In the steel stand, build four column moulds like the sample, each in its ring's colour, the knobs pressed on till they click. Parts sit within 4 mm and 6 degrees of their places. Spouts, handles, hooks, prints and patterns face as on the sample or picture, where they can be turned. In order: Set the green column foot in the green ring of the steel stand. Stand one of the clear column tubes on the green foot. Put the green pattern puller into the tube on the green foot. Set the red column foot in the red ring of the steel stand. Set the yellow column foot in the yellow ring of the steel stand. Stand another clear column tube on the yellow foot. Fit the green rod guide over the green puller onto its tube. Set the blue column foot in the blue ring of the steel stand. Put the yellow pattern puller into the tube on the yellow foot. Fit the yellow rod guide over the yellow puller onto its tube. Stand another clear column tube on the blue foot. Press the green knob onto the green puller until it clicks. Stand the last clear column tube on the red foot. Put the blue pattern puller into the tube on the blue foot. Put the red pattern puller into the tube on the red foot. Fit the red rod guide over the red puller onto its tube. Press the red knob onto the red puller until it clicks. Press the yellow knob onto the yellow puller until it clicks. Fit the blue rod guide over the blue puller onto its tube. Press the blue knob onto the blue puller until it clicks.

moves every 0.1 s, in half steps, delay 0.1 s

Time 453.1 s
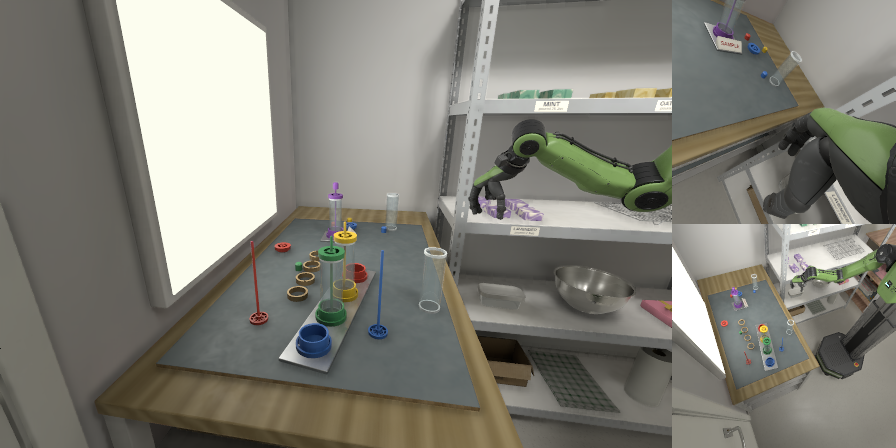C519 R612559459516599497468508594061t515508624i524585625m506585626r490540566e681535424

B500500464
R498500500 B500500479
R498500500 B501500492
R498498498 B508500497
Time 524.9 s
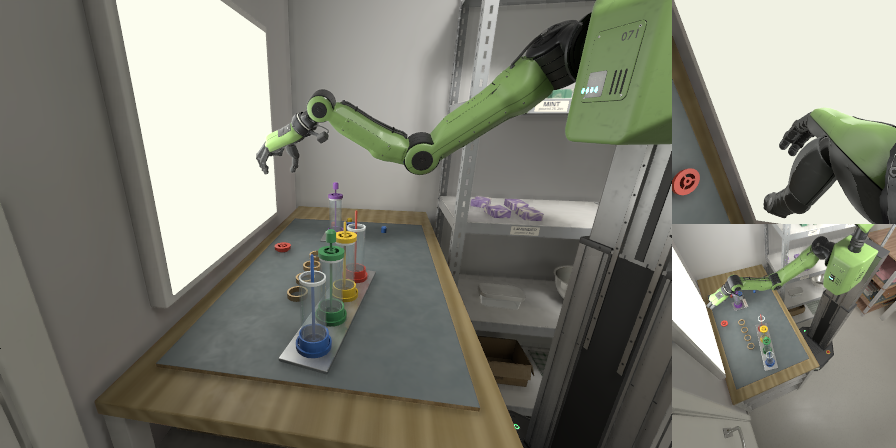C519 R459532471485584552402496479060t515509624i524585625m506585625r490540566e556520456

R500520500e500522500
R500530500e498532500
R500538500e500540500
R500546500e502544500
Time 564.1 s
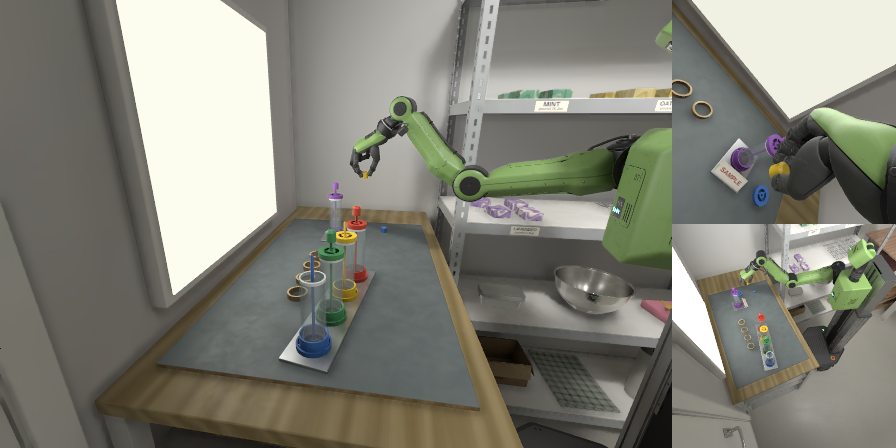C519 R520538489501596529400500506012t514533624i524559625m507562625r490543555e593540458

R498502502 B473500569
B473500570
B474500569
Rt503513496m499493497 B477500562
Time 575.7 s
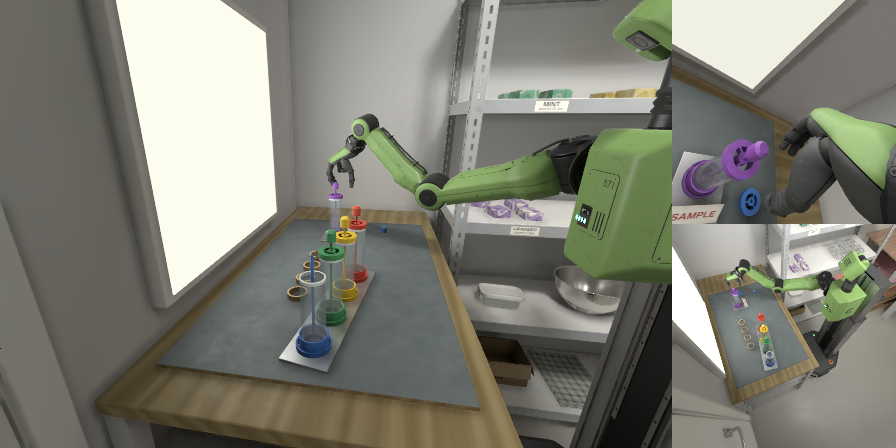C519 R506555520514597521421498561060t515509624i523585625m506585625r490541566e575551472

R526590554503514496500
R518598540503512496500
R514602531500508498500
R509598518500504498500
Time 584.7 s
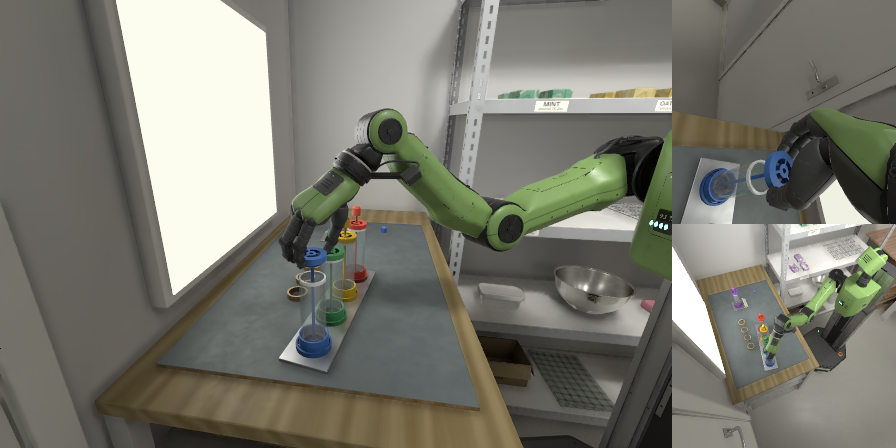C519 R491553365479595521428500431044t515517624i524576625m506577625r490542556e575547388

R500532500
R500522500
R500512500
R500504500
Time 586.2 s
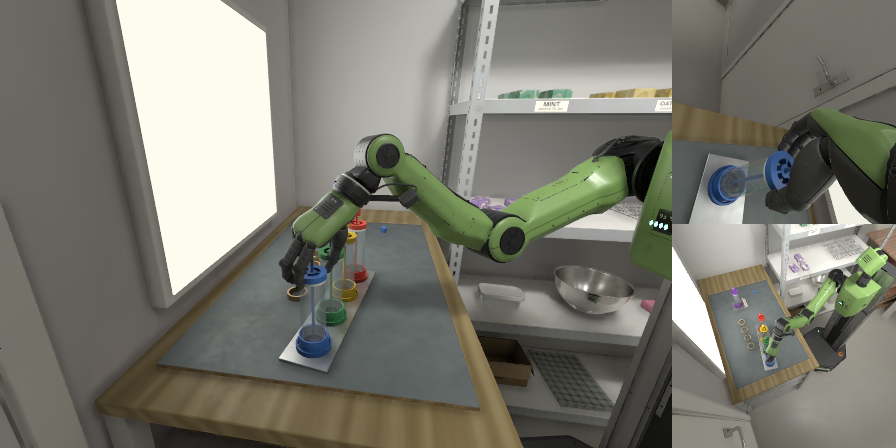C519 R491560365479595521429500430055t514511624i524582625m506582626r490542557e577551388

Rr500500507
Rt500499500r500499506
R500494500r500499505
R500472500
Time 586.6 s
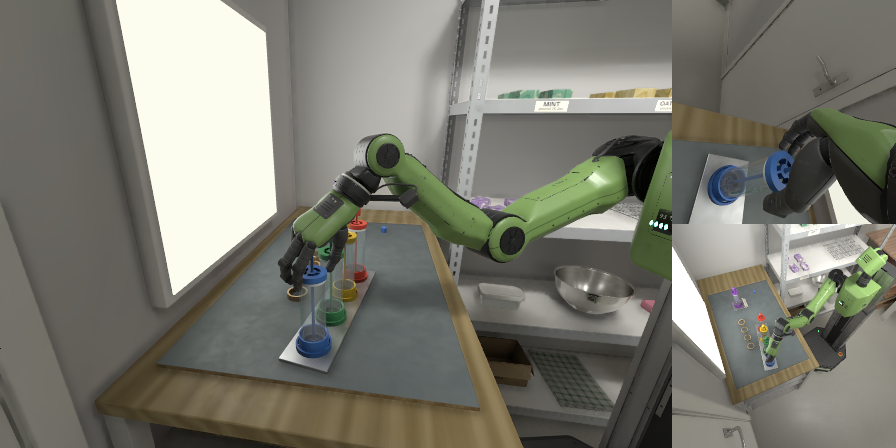C519 R491560365479595521428499430061t515509624i524584625m506585626r490540565e576551388

R500450500
R502440500500502500500
R502444500
R500466500500502500500
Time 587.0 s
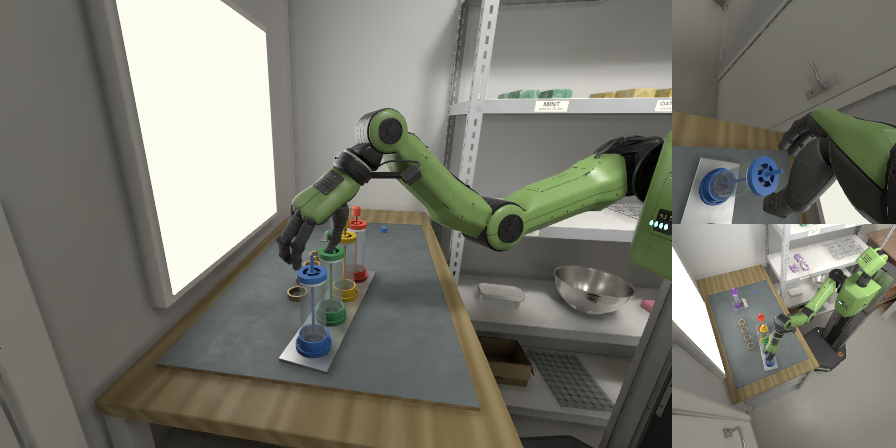C519 R491548365479595522428500431061t515508624i524584625m506585626r490540566e574543388

hold
R500500500
hold
R500492500t500504500i500496500m500496500
R502456509495508503500t500512500i500488500m500488500
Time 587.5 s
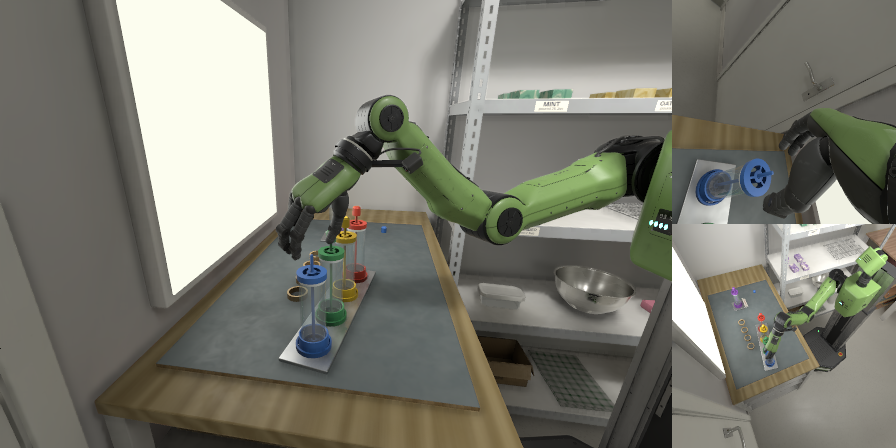C519 R491546365479595522427499431061t515509624i524584625m506585626r490540566e574542388

R504418521490514508500t500512500i500488500m500488500
R507412546491520506500t500511500i500490500m500489500
R508428569493524503500t500503500i500495500
R508458589495528497500t500503500
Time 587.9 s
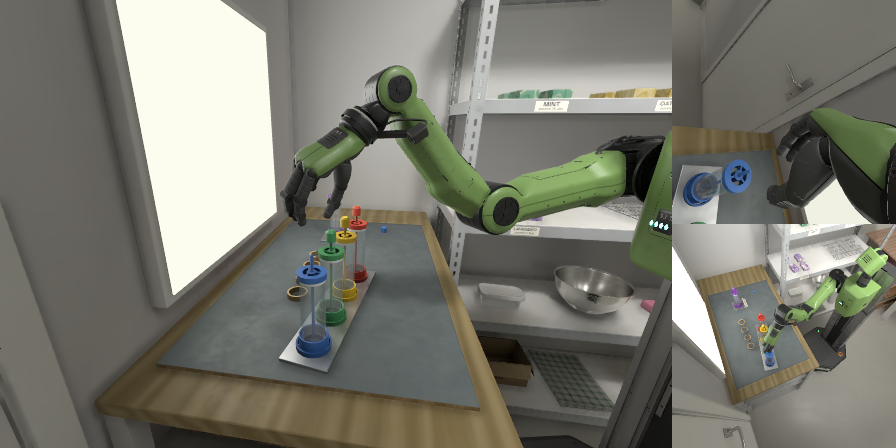C519 R492531372478596519420493441035t515521625i524572625m506572626r490540566e571535392

R508488602493530493500t500501500i500498500m500498500
R509510606494532491500t500506499i500496499m500497499r500500499
R509522604496530489500t500502500i500499500m500500499r500500501
R507528604496530489500i500501500m500501500
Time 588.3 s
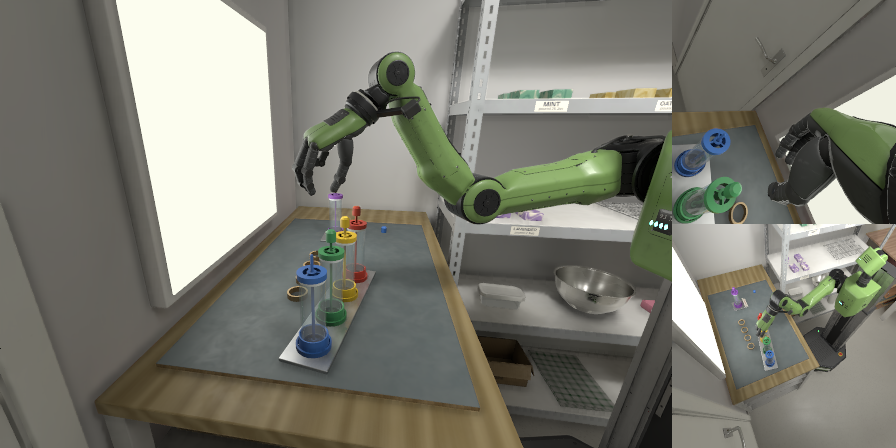C519 R495529394487597518408495461028t515525624i524568625m506568625r490540565e569537404

R507534604496532491500r500500501
R510536602495534493500t500499500
R512536602495534493500
R516536603497532493500
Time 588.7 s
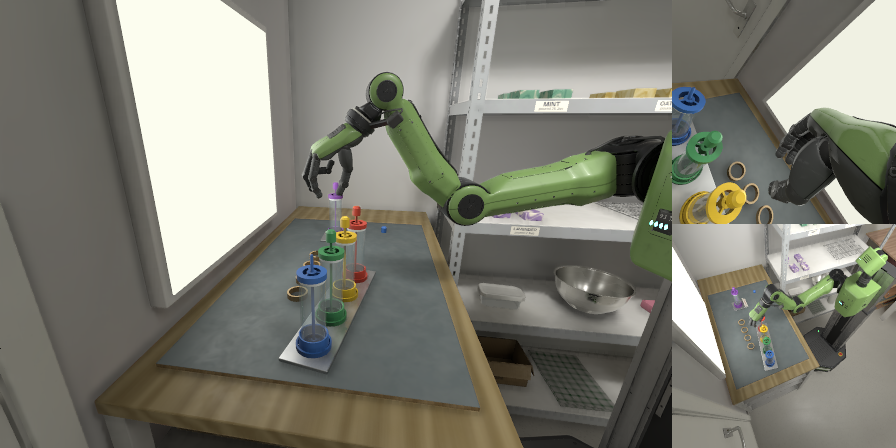C519 R497536416498599517401500485031t515524624i524570625m506570626r490540567e570543417

R516536601499532496500
R520538600499534496500
R522538601499534496500
R527536599499534496500
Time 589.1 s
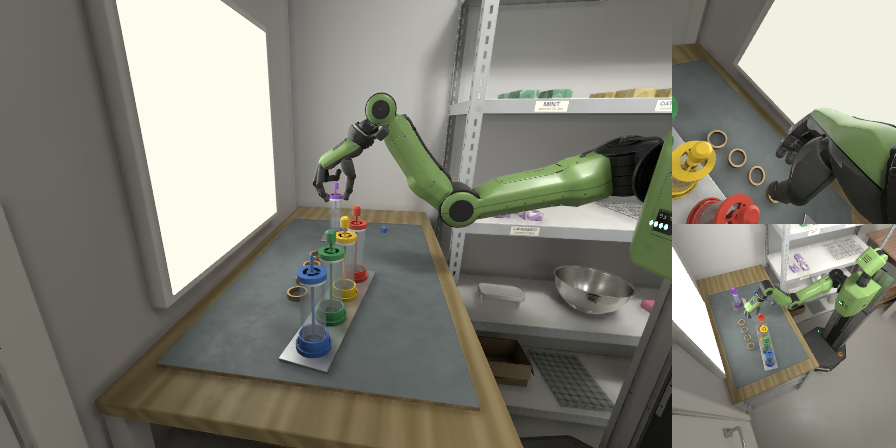C519 R501545438505599514401504511031t515524624i524570625m506570626r490540567e574548430

R531538598499534496500
R535538597501534494500
R538536596501534494500
R540536592503534496500
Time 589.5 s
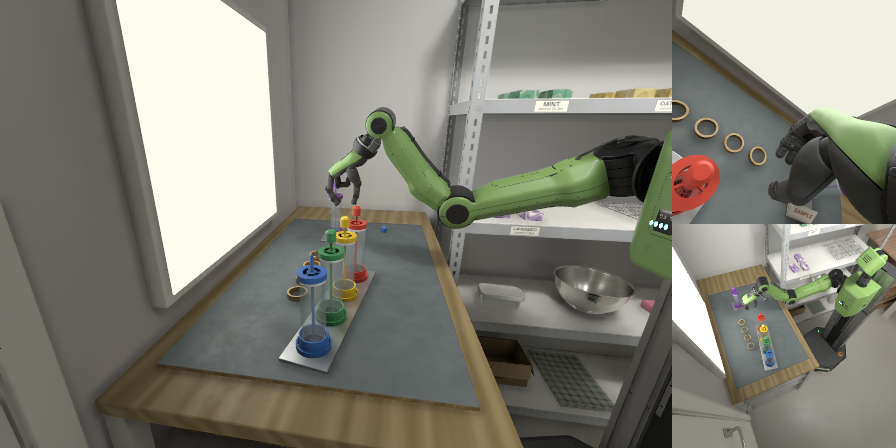C519 R508553459513599512407508536031t515524624i524570625m506570626r490540567e579552443

R543538590503534496500
R547538591503534495500
R549538590503534495500
R551536588505534495500
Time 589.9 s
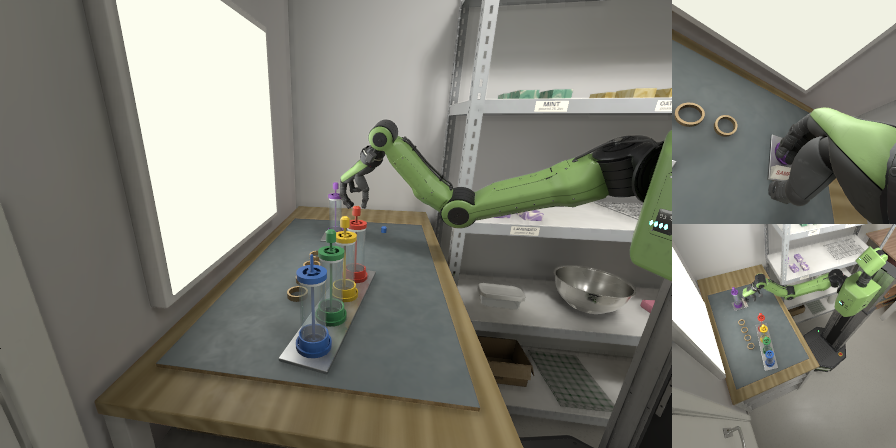C519 R518561479519598509420510559031t515524624i524570625m506570626r490540567e587556455

R551536588507534497500
R551536588509532498500
R552538586509532498500
R550540584511530498500
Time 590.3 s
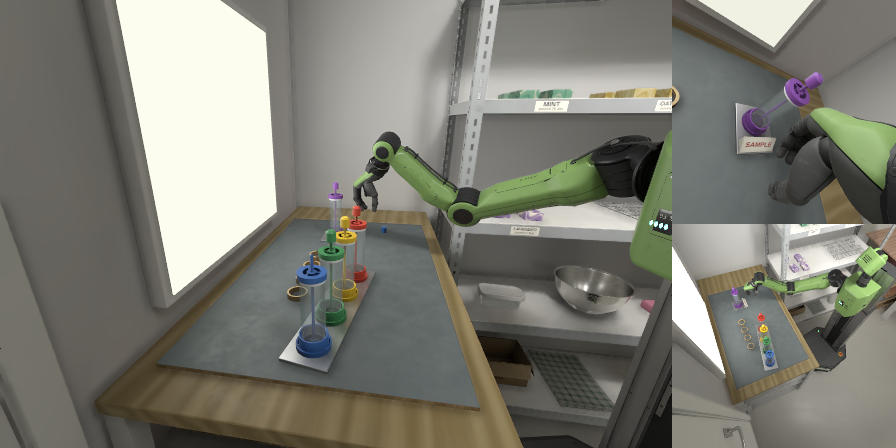C519 R529569498523597509438508578031t515524624i524570625m506570626r490540567e596558465

R550542584513528498500
R549548581511526498500
R546556575508526500500
R533564556506522499500
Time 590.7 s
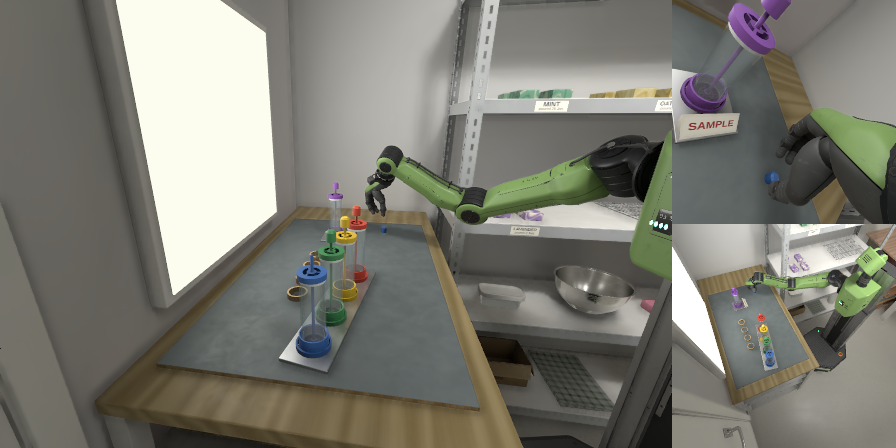C519 R540579516527596511456502590031t515524624i524570625m506570626r490540567e605560472

R523564537504516501500
R513542517502508500500
hold
hold
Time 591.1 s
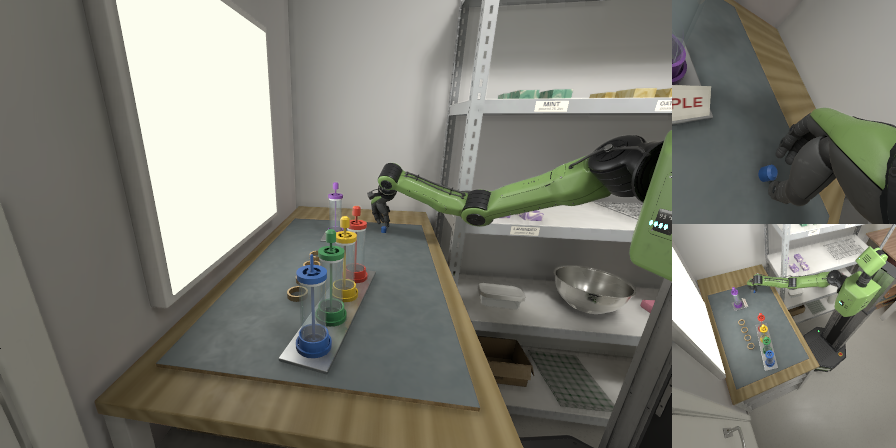C519 R544590523528596510465500594031t515524624i524570625m506570626r490540567e608562473

hold
R498510500t500504500i500496500m500495500
R498520502500498500500t500505500i500495500
R500524500t500505500i500495500m500494500
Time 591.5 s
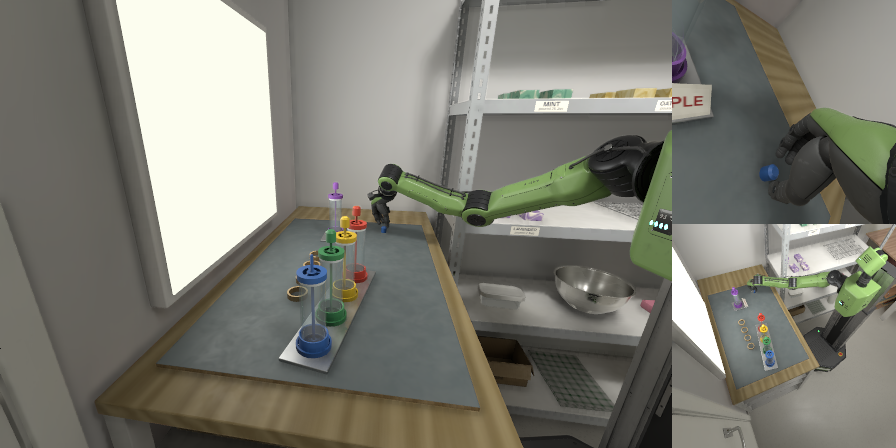C519 R544591523527596510465500594027t515525624i524568625m506568626r490540567e608563473

R500522500t500505500i500495500m500494500
R500514500t500504500i500495500m500494500
Rt500504500i500495500m500494500
Rt500499500i500495500m500499499
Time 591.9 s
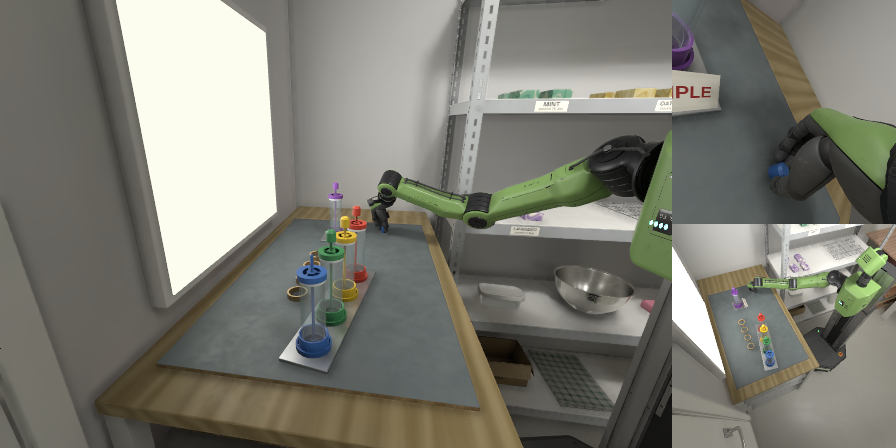C519 R544595523527596510465500593016t515530625i524562625m506561626r490540567e609564472

Ri500495500m500500499
Ri500494500
Rt501508498i499498499m500496499r500500499
Rt501514496i499498498m500493498r500500497
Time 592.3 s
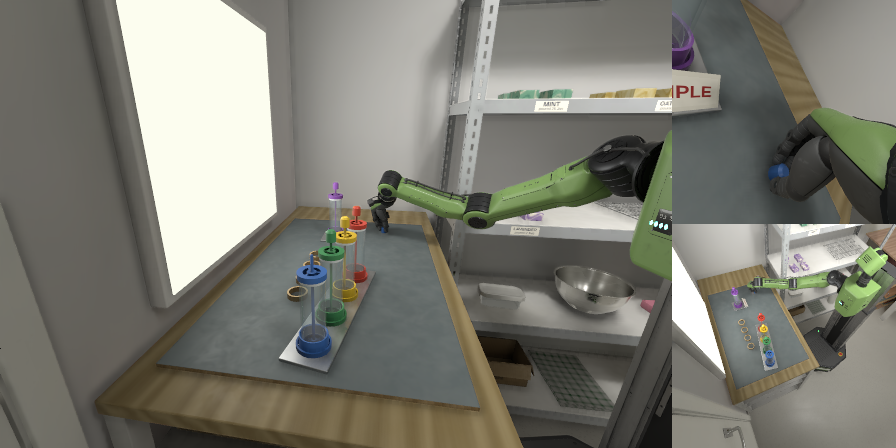C519 R544595523527596510465500593016t515528625i524557626m506561625r490540567e609564472

Rt501511498i499500499m500495499
Rt501510498i499497499m500495498r500500497
Rt501511497i499495498m499493497r500500497
R498494498t500512497i499494498r500500497
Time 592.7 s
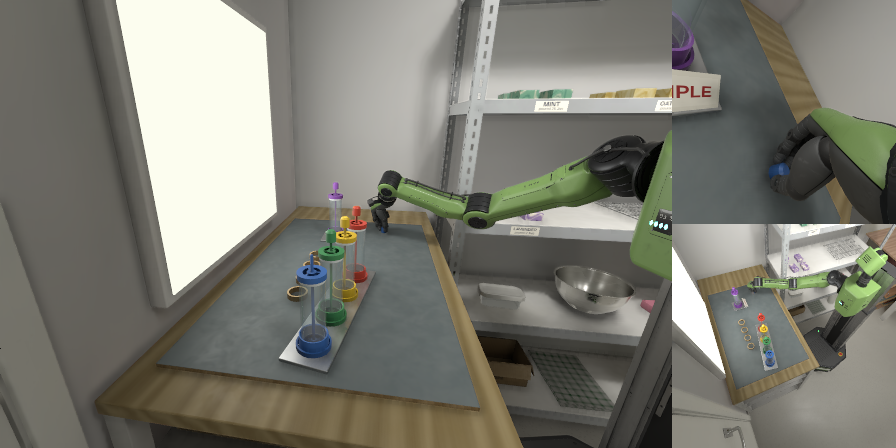C519 R544595523527596510464500593013t516531624i524559626m507560626r490540563e609564472

R494468491500496500500r500500497
R488438479500490500500m500493497r500500497
R474430456498482500500
R463436431498472500500r500501497
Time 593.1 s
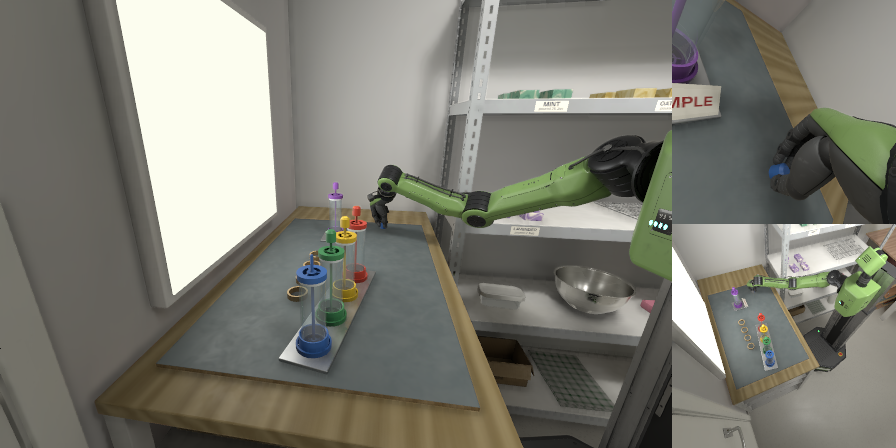C519 R542586520527596512460500592013t515531625i524558625m506560625r490540559e606562472

R454446417498466500500
R452456415496464499500t501513496m500492497
R452462417496462499500t501515495r500501499
R452466417498462502500
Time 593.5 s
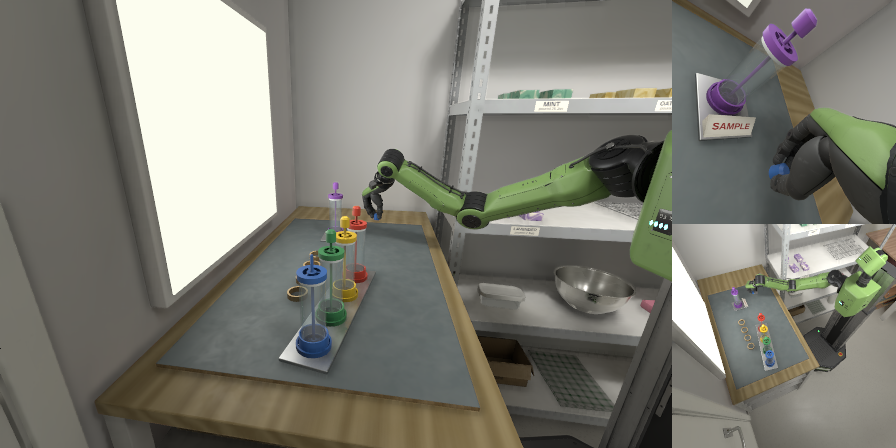C519 R532575503523596516437502578013t515531625i524558625m506560625r490541557e600563465

R452466417498464502500i499494498m499491496r500501499
R452466417498464502500r500501499
R452468417498462502500
R452468415500462502500
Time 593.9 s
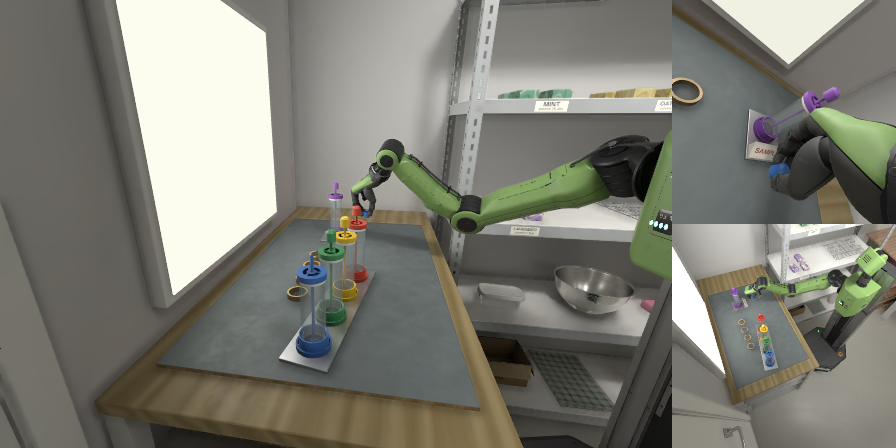C519 R521568485517596521418502557012t515532624i524558625m506560625r490543556e592563456

R453466413500462502500
R453464409498464502500
R456464405498464502500
R460464404500464502500
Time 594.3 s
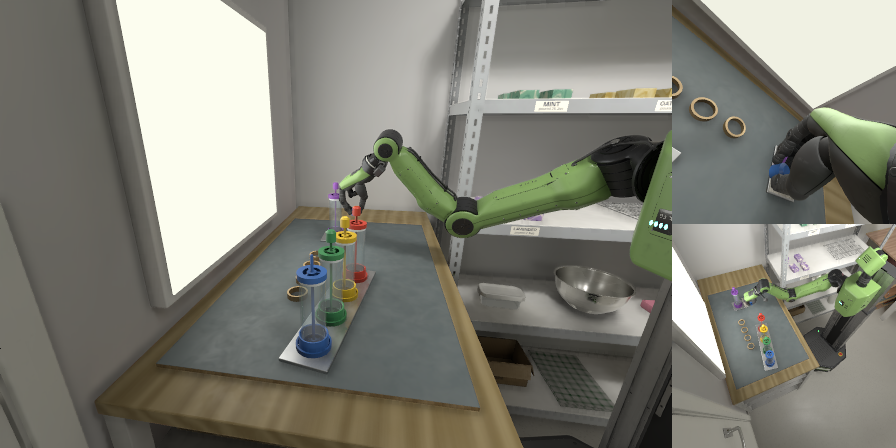C519 R511560466510597524405501532012t515532624i524558625m506560625r490543555e583560444

R462464404500464502500
R465464403500466500500
R470464400500466500500
R472464398500466502500
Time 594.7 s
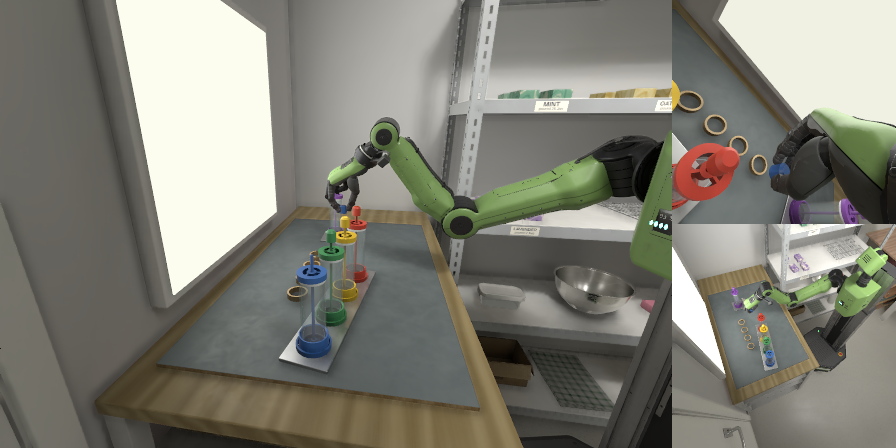C519 R503553445502597526400501505012t515532624i524558625m506560625r490543555e576555431

R476464397500468502500
R480464398500470500500
R482464396500470500500
R485464395500470502500
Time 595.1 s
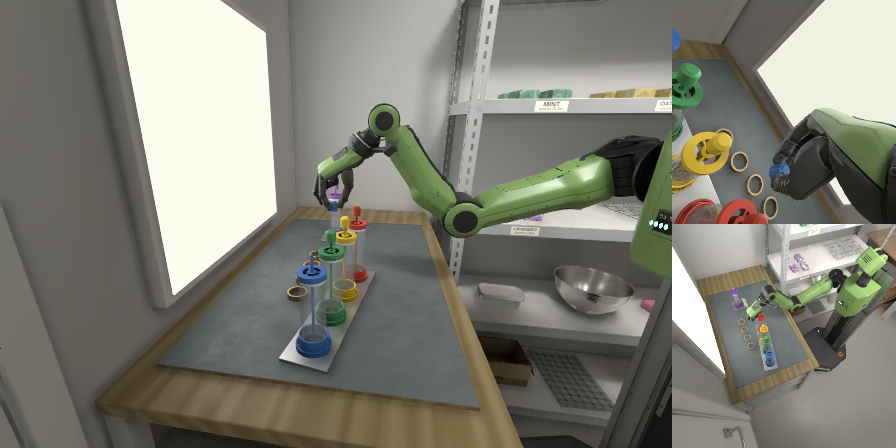C519 R498545423495597525402500480012t515532624i524558625m506560625r490543555e572549417

R489466396500470502500
R489466396502470500500
R489466396502472502500
R489468394502474502500
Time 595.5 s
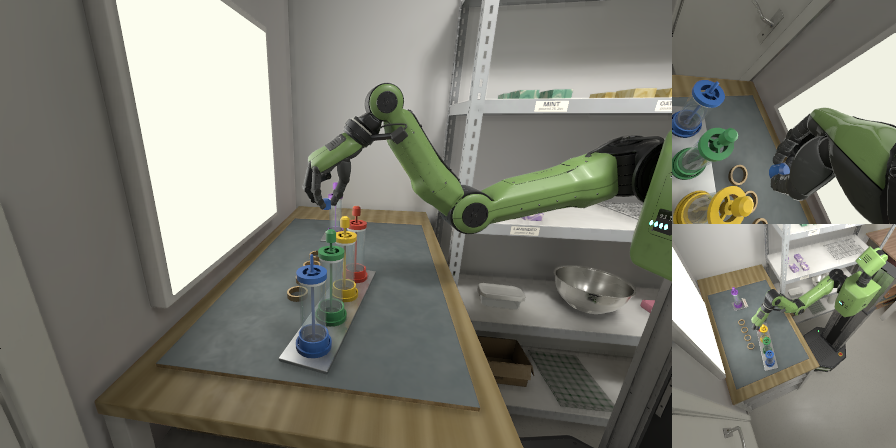C519 R494537400489596525409500458012t515532624i524558625m506560625r490543555e570541404

R491476394502474502500
R491484394502474502500
R489506394502476502500
R491528402500478502500t500515496m500490496
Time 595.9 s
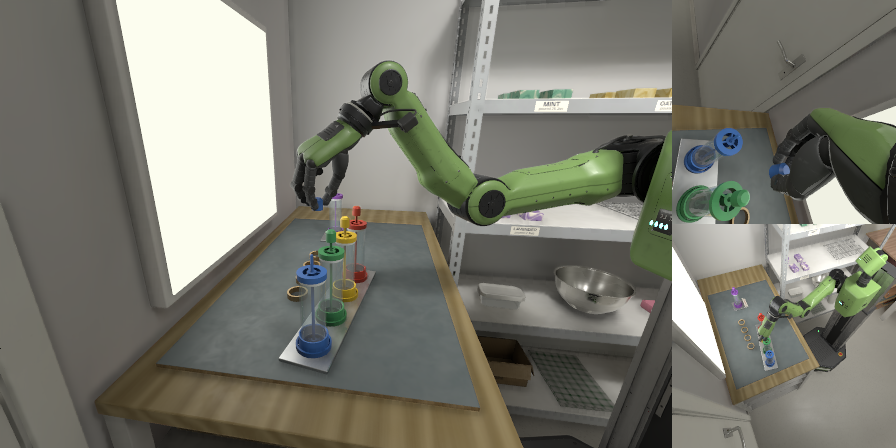C519 R492533377483596523419500441012t515532624i524558625m506560625r490543555e571533392

R493554433500484502500m500490495
R497568467500490500500
R500548488t500515495
R501516496t500516495
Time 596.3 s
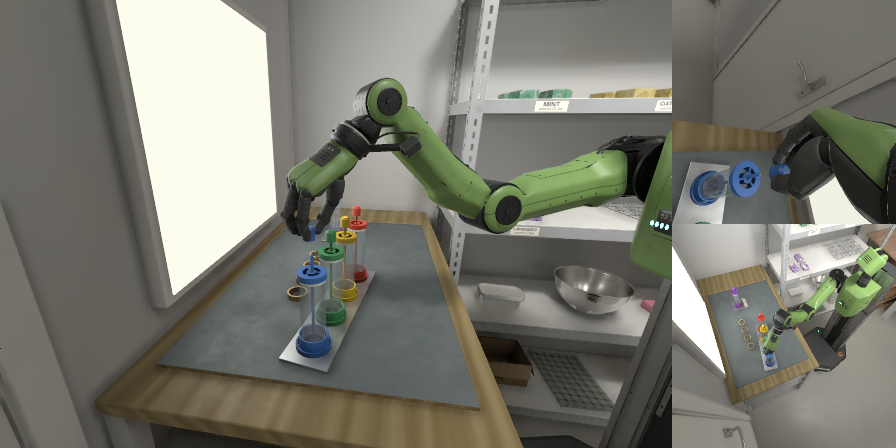C519 R490544365480596522426500433012t515531625i524557625m506559625r490543555e573539388

hold
hold
R504504501504496499500
R506508501506492499500
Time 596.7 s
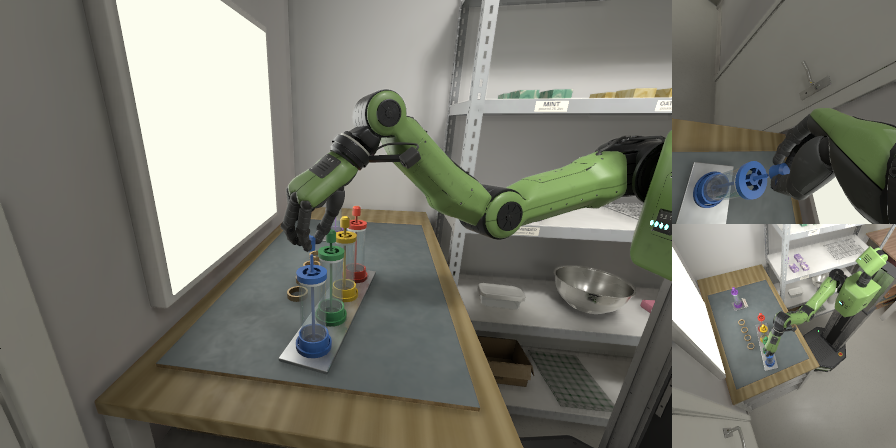C519 R490545364480596522426500433012t515531625i524557625m506560625r490543555e573539388

R504508499504494499500
R502506498
R500512500500498500500
R500518500
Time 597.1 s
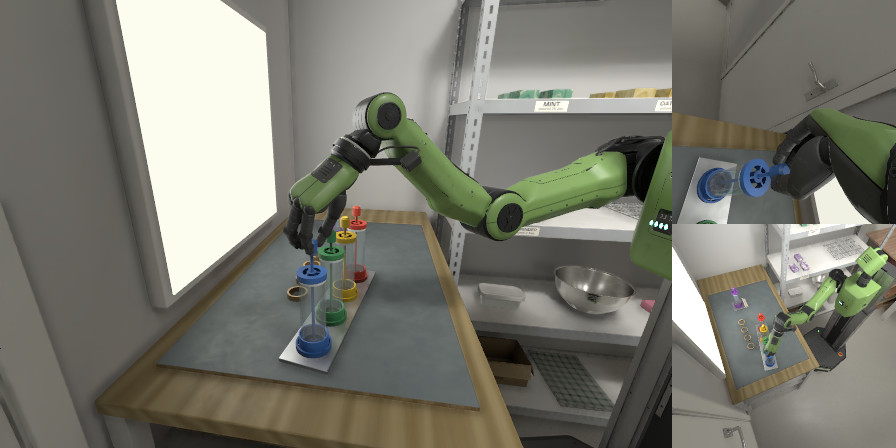C519 R491547364480595523429502430012t515531625i524557625m506560625r490543555e573541387

hold
hold
R500500500
hold
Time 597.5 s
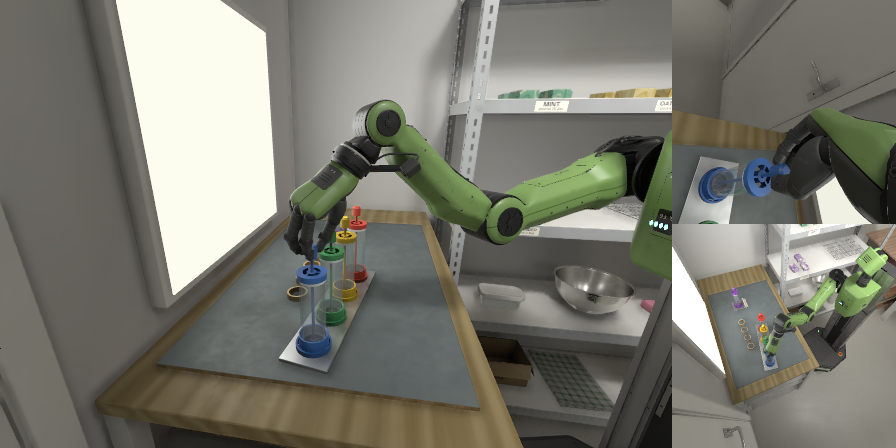C519 R491549364479595523429502430012t515531625i524557625m506560625r490543555e574542387

hold
hold
R500510500t502525491i498490496m500486494r500500501
R500520500500498500500t503534484i497485493m499482490
R500524500t503535483
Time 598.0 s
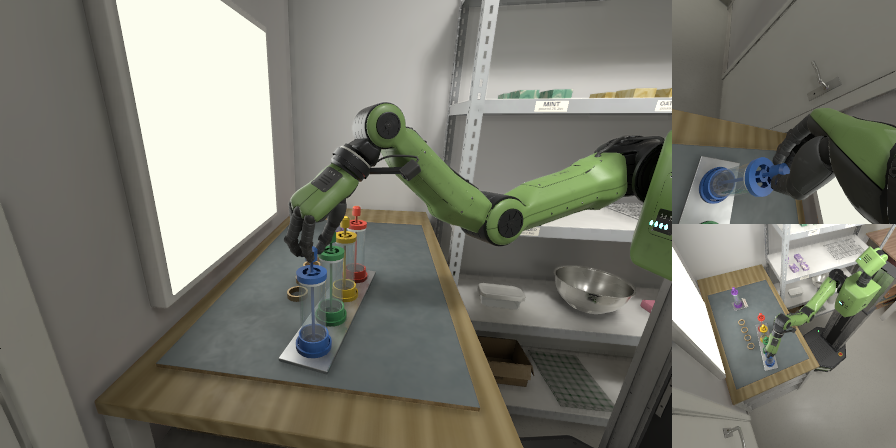C519 R491550364479595523429502429011t514532624i524556625m506560625r490543556e574543387

R500528500t504535484i496485494m499480490
R498526500i496487495m501479490r500500499
hold
R496524501
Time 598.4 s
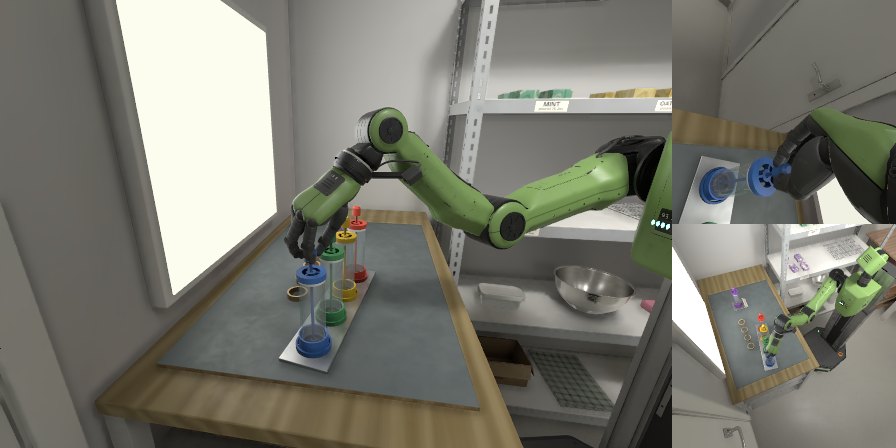C519 R491551364478595523430501429010t513533624i523555624m507561625r490543556e574544387

Rt506534484m498479489
R498524502t505527489i498490496m497484493
R498512502t502509498i500497499m499494498
R498500502t501499500i500501500m501500500
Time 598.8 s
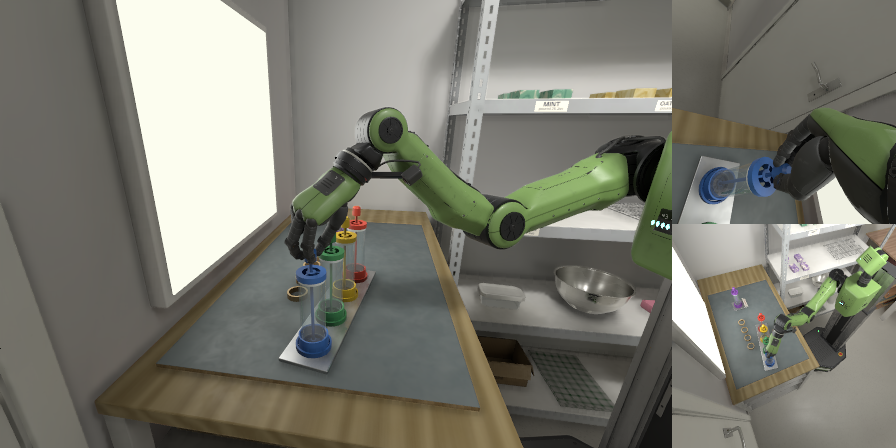C519 R491551364478595523430501429010t512533624i523555624m506561626r490543555e574544387

R498498500t501498500i500502500m502502500
Rt500497500i500504500m501503500
Rt500496500i500505500m501504499
R500500500500500500500t501492500i500512500m500508499r500498505
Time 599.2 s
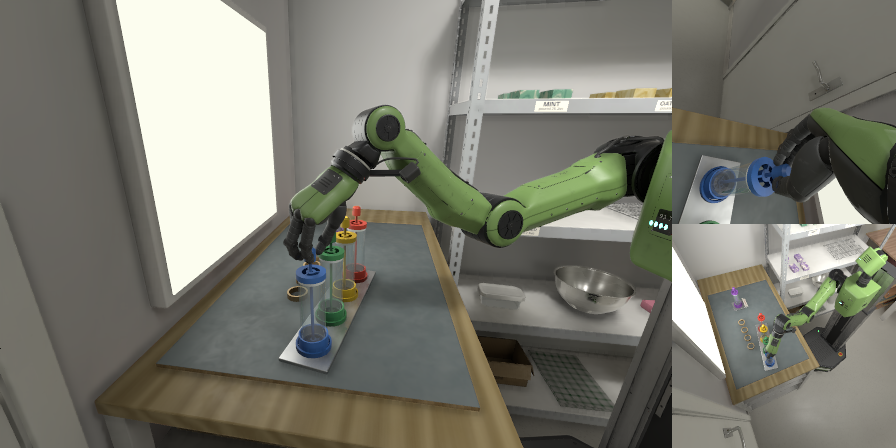C519 R491550364479595523430502429017t513529624i523559625m507565626r490543555e574543387

Rt502495500i500510501m500505500r500499505
Rm499503500r500499505
Rt501497500i501505500m499502500r500499506
R497496504500502500500t501493500i500508500m499507500
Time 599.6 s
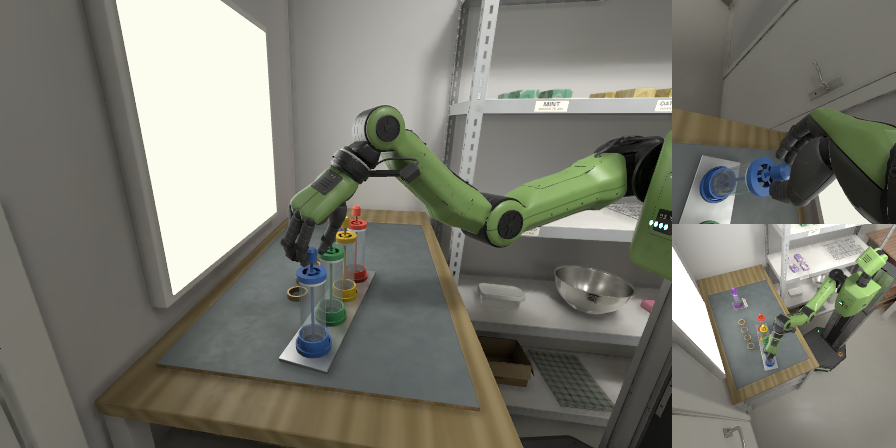C519 R491550364479595523430502429031t514524624i523569625m507570625r490541562e574543387

R495492505i500508500r500499504
R497472504500502500500
R504450503500504500500
R525440507500502498500
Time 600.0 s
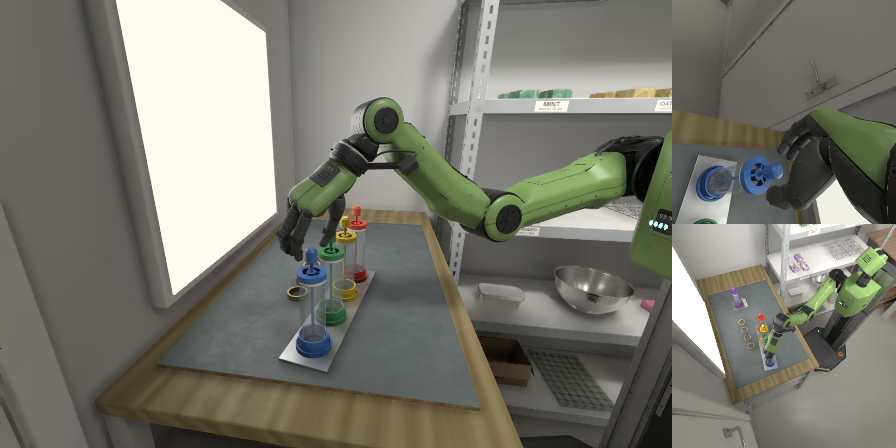C519 R491544365480595524428502431044t515518624i523577625m506577625r490540566e573538388

R549442512501498496500
R562446517501498496500
R563454519501498494500
R540476512
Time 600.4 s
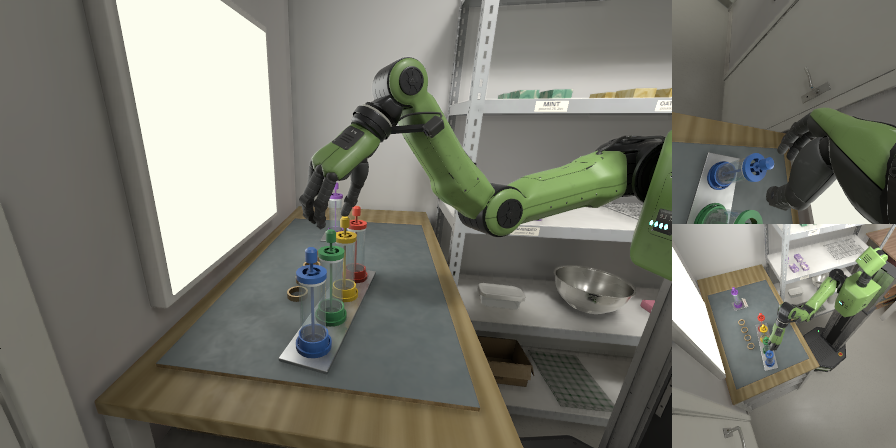C519 R503533369482595524429505430044t515517624i523577625m506577625r490540566e573538387

R514492503
hold
R500500500
hold
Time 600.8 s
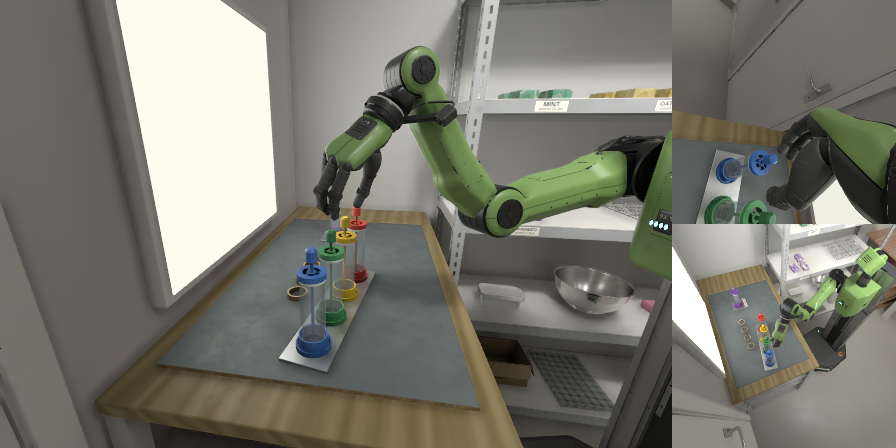C519 R505532369483595525429505430044t515517624i523577625m506577625r490540566e573538387

hold
hold
hold
hold
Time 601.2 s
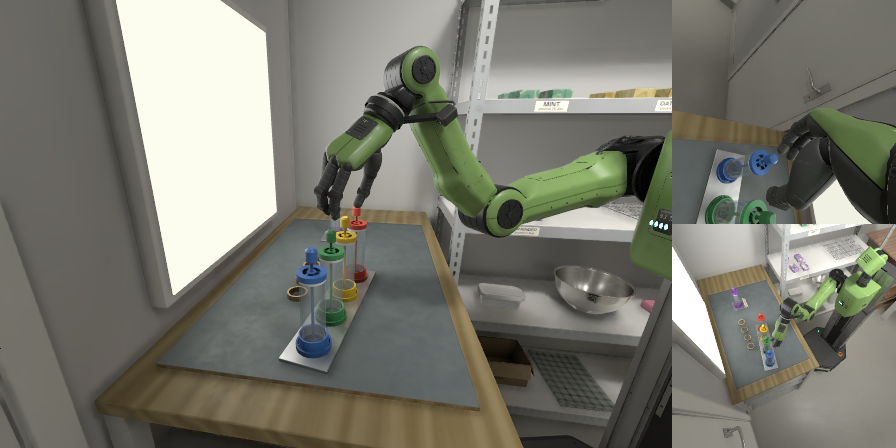C519 R505532369483595525429506430044t515517624i523577625m506577625r490540566e573538387

hold
hold
hold
hold
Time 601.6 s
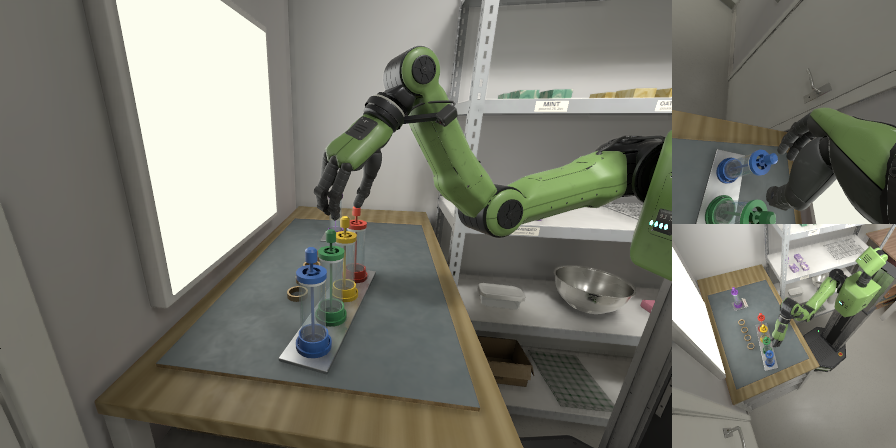C519 R505532369483595525429506430044t515517624i523577625m506577625r490540566e573538387

done
